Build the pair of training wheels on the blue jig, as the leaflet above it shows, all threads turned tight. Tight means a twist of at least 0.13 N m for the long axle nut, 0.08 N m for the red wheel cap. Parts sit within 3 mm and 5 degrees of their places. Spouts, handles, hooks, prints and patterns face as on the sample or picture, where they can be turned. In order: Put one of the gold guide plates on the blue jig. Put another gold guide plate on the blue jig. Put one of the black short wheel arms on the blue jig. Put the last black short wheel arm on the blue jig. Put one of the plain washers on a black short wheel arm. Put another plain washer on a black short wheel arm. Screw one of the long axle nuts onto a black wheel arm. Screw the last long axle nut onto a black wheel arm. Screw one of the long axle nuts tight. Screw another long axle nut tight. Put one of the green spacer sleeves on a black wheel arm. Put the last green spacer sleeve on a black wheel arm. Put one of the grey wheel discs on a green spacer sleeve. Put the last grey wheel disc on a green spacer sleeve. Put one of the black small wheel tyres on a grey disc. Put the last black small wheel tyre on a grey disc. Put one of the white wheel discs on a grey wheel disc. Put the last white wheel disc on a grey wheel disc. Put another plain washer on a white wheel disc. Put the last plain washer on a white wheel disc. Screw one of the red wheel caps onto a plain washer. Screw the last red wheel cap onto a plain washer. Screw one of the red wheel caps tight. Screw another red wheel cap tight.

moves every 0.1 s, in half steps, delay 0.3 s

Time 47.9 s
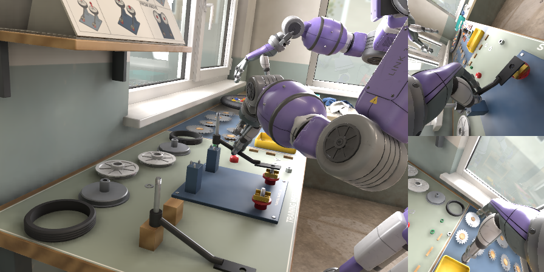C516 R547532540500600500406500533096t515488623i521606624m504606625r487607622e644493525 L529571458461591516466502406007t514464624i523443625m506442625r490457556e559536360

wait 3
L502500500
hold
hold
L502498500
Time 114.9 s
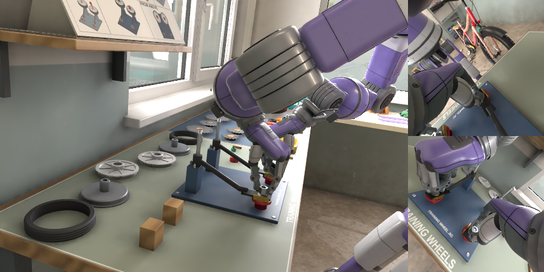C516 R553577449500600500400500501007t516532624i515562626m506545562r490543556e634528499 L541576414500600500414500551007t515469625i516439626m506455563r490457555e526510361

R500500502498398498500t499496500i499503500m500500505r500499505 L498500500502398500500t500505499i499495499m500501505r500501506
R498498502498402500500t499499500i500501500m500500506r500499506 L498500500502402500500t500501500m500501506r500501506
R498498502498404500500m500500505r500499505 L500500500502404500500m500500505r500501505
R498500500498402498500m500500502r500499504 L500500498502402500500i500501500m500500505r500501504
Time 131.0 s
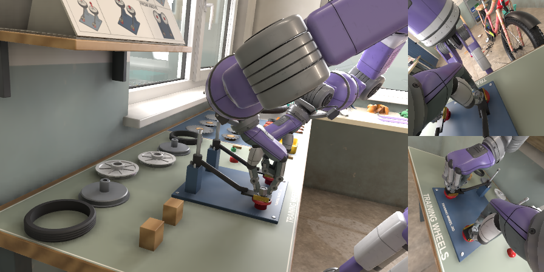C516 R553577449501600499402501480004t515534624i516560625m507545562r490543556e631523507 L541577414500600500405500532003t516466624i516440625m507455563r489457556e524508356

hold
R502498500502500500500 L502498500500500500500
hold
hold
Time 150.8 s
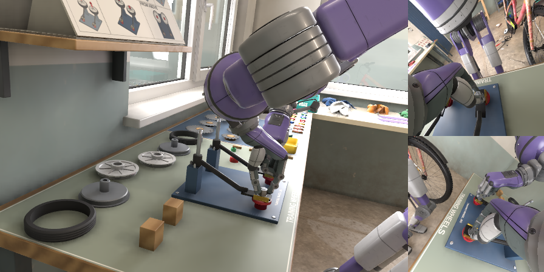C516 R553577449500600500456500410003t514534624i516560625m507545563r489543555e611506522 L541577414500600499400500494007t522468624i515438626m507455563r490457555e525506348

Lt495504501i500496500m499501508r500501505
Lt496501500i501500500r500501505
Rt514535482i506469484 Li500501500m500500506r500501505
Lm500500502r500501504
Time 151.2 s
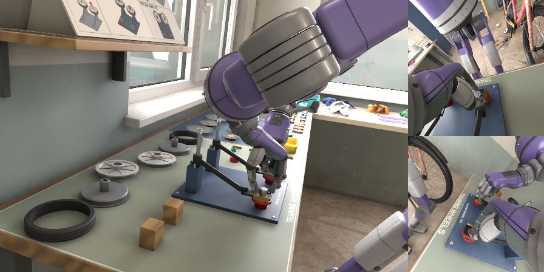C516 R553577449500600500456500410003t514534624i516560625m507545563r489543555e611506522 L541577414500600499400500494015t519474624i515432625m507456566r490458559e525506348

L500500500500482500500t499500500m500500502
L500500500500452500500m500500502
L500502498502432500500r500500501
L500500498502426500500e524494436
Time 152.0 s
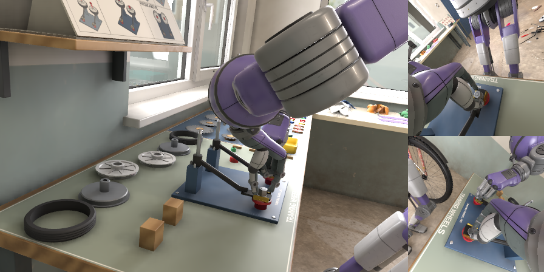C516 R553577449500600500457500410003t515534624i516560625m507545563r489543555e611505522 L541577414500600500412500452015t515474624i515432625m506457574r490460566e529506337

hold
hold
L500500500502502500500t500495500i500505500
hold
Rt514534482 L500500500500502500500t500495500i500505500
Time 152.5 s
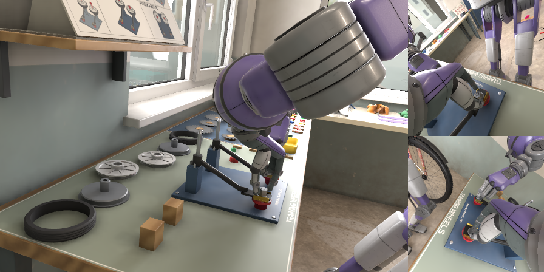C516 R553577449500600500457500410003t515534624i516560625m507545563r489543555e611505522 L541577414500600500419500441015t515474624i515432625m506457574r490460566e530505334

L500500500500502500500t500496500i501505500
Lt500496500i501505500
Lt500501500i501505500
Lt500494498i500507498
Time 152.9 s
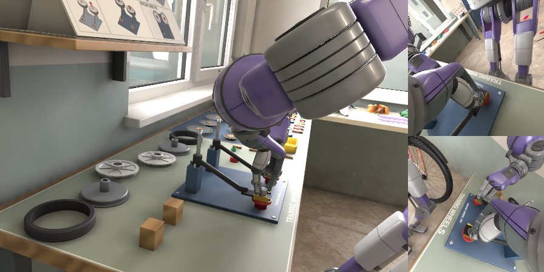C516 R553577449500600500457500410003t515534624i516560625m507545563r489543555e611505522 L541577414500600500418500443008t515469624i515437626m506457574r490460566e530506334

Lt502480493i503519492m500500497r500500497
Lt503468486i505529485
Lt504466484i506531483m500500497r500500497
Li506532483m500500497r500500497
Lm500500497r500500497
Lm500500497r500500497
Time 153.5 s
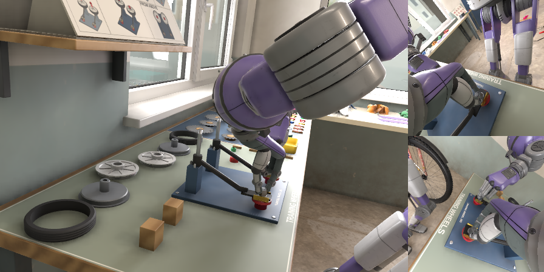C516 R553577449500600500457500410003t516534624i516560625m507545563r489543555e611505522 L541577414500600500418500443003t515467624i516441625m507457572r490459564e530506334

L500500500500504500500m500500497r500500497
L500498500500524500500
L500498500500544500500m500500497r500499497
L500500500500554500500
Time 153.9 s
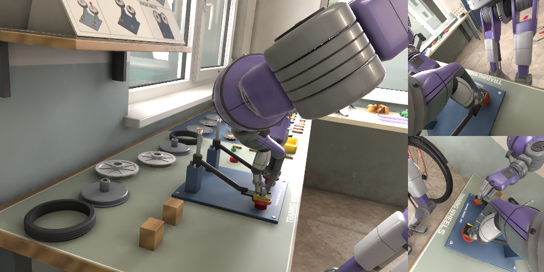C516 R553577449500600500457500410003t516534624i516560625m507545563r489543555e611505522 L541577414500600500418500443003t515466624i516441625m507456568r490459560e530506335

L500500500500552500500m500500497
L502500498498532500500t499468485m500499498r500499499
L502500496498514500500
L500500496
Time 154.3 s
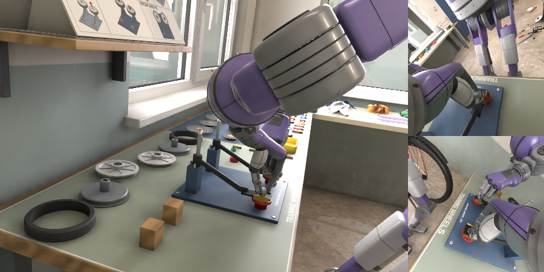C516 R553577449500600500457500410003t516535624i516560625m507545563r489543555e611505522 L540577414500600501404500471003t520466624i516441625m507456565r490459557e527506343

Lt496468485m500499499r499499500
hold
Lt495468485i507533482
Rt510526488i504476489
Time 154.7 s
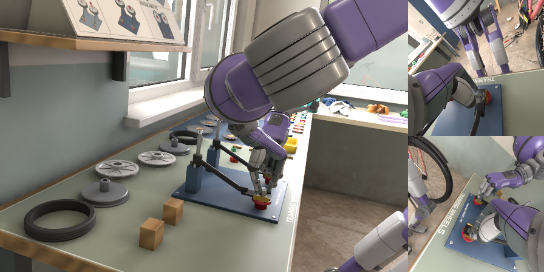C516 R553577449500600500457500410003t516535624i516560625m507545563r489543555e611505522 L540577414500600501402500481003t521466624i516441625m507455563r490458556e526506345

Rt504509497i501491497
Rt500499500i500501500 Lt494469485
Rt500499500i499501500
R500498500t501499500i500501500
R500488500t501498500i500501500 Lt493469485
R500476500t501494500i500505500m500500502r500499502
R500472500t500491500i499509499m500499506r500499505
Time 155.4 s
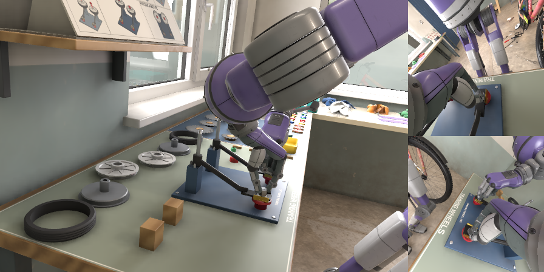C516 R553577449500600500456500410006t515532624i516562626m507545563r489543555e611505522 L540577414500600501402500481003t521466624i516441625m507454563r489457556e526506345

R500476498t499494500i499506500m500498507r500499506
R500484498i499502500m499499507r500499505 Lt492469485i507534481
R500494500m499500505r500499505
Rm500500502r500499504
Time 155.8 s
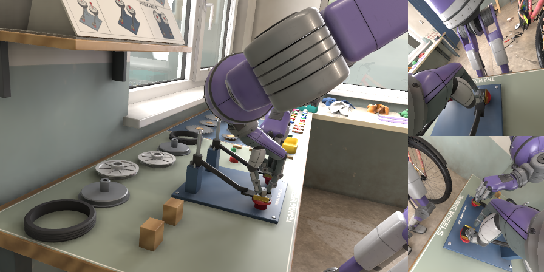C516 R553573449500600500456500410014t516527624i516568626m507544565r490542557e611504523 L540577414500600501402500481003t521466624i516441625m507454563r489457556e526506345

Rm500500502
Rr500499502 Lt491469485
Rt500497501i500505501m500500506
Rt499486502i500517502m499506524
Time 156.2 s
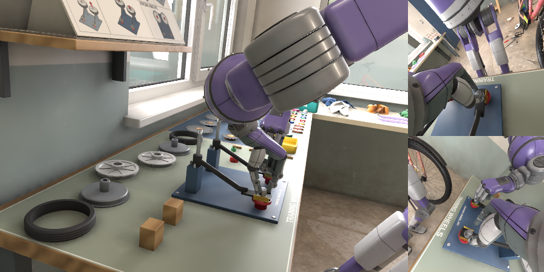C516 R553571449500600500456500410018t515524624i515570626m506543572r490541564e611503523 L540577414500600501402500481004t520466624i516441625m507454563r489457556e526506345

Rt500473500i503526500m498529544
Rt500470498i507526498m498549544 Lt490469485
Rt501478497i506519497m501555526
Ri506510498m503534506
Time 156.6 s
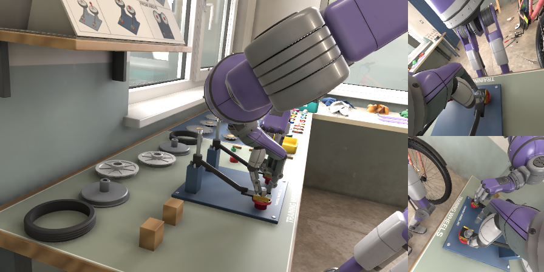C516 R553571449500600500456500410043t515510626i515587627m505549600r490540566e611503523 L540577414500600501402500481004t520466624i516441625m507454563r489457556e526506345

Rt500496499m502517499
hold
Lt489469485i507535480
R500498502t500502501i500498501m500496500 Lt495476491i505527487
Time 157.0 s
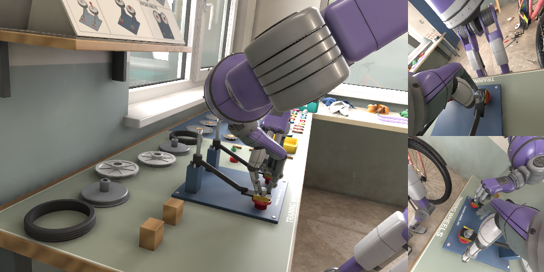C516 R553571449500600500456500410096t515488623i523606624m506603625r490540566e611503523 L540577414500600501402500481004t520466624i516441625m507454563r489457556e526506345

R495488514500502500500t500508501i500492501m500490500 Lt496492498i502510497
R487476531500504500500t500512501i500489501m500487500 Lt500501500i500499500
R475470554500508500500t500513501i500490500m500487500 Li500499500
R468472573500510500500m500488500 L500498498t500501500i500499500
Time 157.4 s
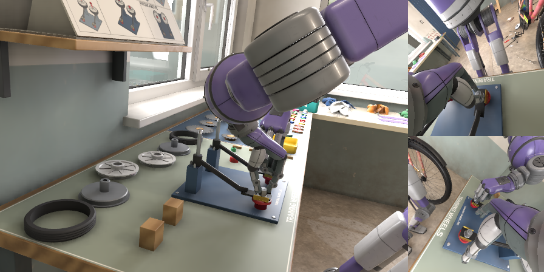C516 R553570450500600500456500410096t515489623i524605625m506603625r490540566e611503523 L541577414500600501402500481004t520467624i516441625m507454563r489457556e526506345

R465478583500512500500i500493499m500488500 L500482500t500502500i500499500
R462484587500514500500t500503498i500490499m500488500 L498466498500496500500t499505499i500496499m500500502r500501501
R460492589502514500500t500508499i500489500m500489500 L489456489500484500500t497507500i500493500m500499504r500501505
R460498589502516500500t500510500i500488500m500495500 L480454478500472500500t496506500m500501505r501503507
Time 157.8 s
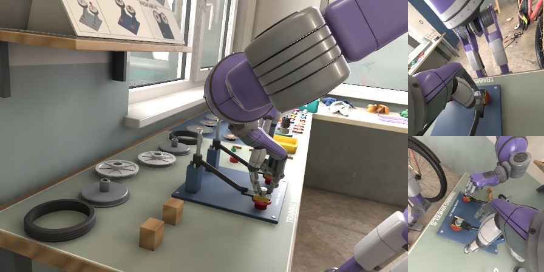C516 R546564465500600500449500414069t515504625i524591626m506584625r490540566e614495528 L541575414500600500402500481008t520469624i515438626m507455563r489457556e526506344

R460504591500516500500t500512500i500495500m500496500 L474458472500466500500m499502507r501502507
R460510591500516500500t500510500i500495500 L473466470500464500500m499502507r500501505e507468442
R460518589500516500500t500501500i500498500e486500501 L472472472500462500500t499500500m500502504r500500503
R460522587502516500500t501511498i499491499m500493498r500501498 L474476472500462498500m500500502
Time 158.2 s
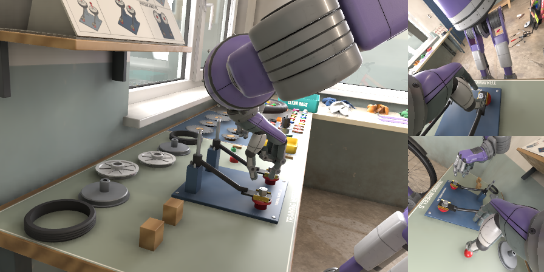C516 R538563482500600500441500419049t515512624i524577625m506575625r490540566e615492529 L538567411500600500405500467017t517475624i515431626m507455567r490459562e526502338

R460528587502516500500t500503500i500498500m500500501r501500500 L474480472500462498500m500500502
R463534583500516500500t501512498i500495499m500495499r500500499 L472482474500464500500
R465540577500514500500t499498501i501502501m500503501r500500501 L472486474500464500500
R468544573502510500500 L474488472500464500500
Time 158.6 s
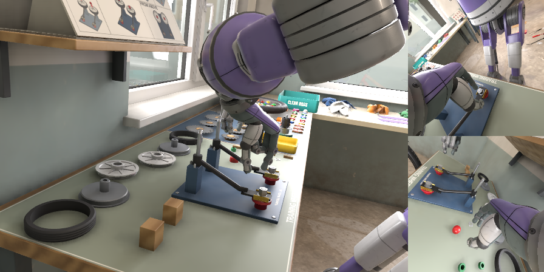C516 R529567501500600500432500427034t516522624i523571625m506570624r490541565e612492529 L532561404500600500418500442017t516476624i515430626m506457573r490460566e529496326

R475546560502508500500 L473492470500462500500
R480542544502506500500i500501500 L471494469500462500500
R490534525t500499500 L473500470500464500500
R495526510 L471502469500464500500
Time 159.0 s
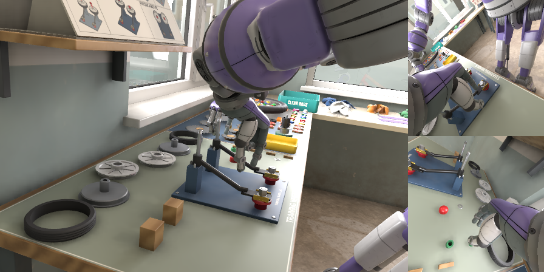C516 R521577519500600499425500434036t515522625i524572626m506572625r490540566e603500524 L525558397500600500440500420017t516476624i515430626m506457574r490460566e535490315

R500516502 L469508469500464500500
L469514469500462500500
L469522467500464500500
L467528467500464500500
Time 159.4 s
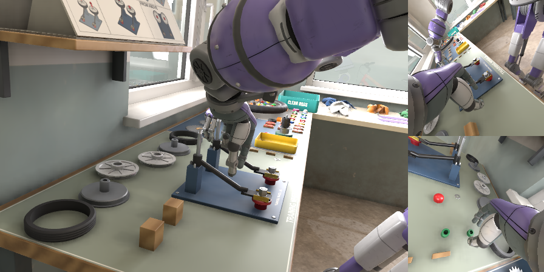C516 R519583522500600500424500435037t515521625i524573626m506572625r490541566e599503521 L519558390500600500465500407017t516476624i515430626m506457574r490460566e540486308

L472532474500474500500
L481528482500484502500
L491518491
L496506498500498500500
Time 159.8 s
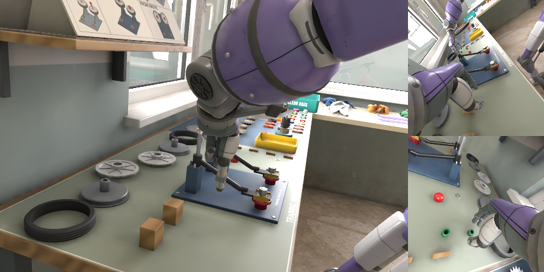C516 R520583522500600500424500435037t515521625i524573626m506572625r490541566e599503521 L512564384501600500488500401017t516476624i515430626m506457574r490460566e544485305

hold
hold
R500510502t500504500i500496500m500497500
R498522504t500506500i500494500m500495500
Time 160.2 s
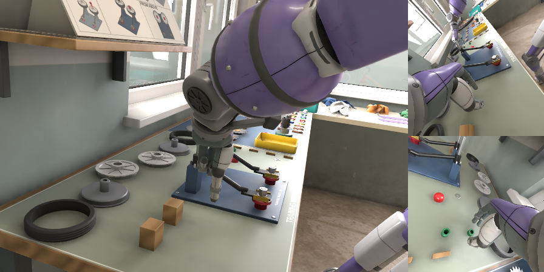C516 R520583522500600500424500435037t515521625i524573626m506572625r490541566e599503521 L511566383500600500492500400017t516476624i515430626m506457574r490460566e544486305

R498526502i500494500m500495500
R498518500t500505500i500494500m500495500
R500510500t500505500i500494500m500495500
R500504500500502502500t500505500i500494500m500495500
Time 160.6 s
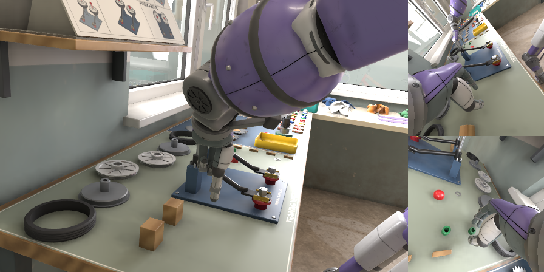C516 R519586522500600500424500435028t515525625i524568626m506569625r490541566e597504519 L511566383500600500492500400017t516476624i515430626m506457574r490460566e544486305

Rt500505500i500494500m500495500
R500502498500500500500t500506500i500494500m500495500
R500502498t500506500i500494500m500495500 L500500500
Rt500501499i499498499m500495500
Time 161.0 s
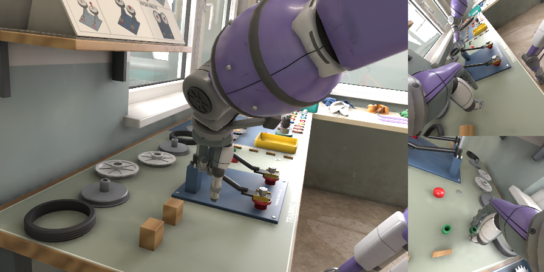C516 R519587523499600500424500436016t515531625i524560626m506562625r490541566e597506518 L511566383500600500492500400017t516476624i515430626m506457574r490460566e544486305

Rt500501499i499499499m500495500
Rm500494500
Rt501508498i499495499m500499499
Rt501513497i499493498m500499498r500500498
